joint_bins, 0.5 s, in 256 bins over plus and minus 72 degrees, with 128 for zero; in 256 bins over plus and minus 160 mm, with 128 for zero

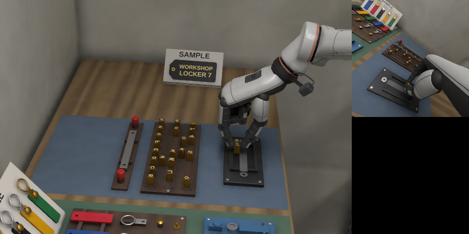R joints 38 -9 120 25 61 -92, 493 -173 46, 4 2 -100, 96 29 4, 0, tips 21 51 176, 23 81 178, 9 64 89, -14 61 80, -31 60 72. Torso joints 285. Base. Camera 169 947 799, 34 -79 -51, -91 -41 3

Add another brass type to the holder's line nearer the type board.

128 129 128 129 127 127 1 128 128 128 128 128 128 128 128 128 128 128 128 128 128 128 128 128 128 128
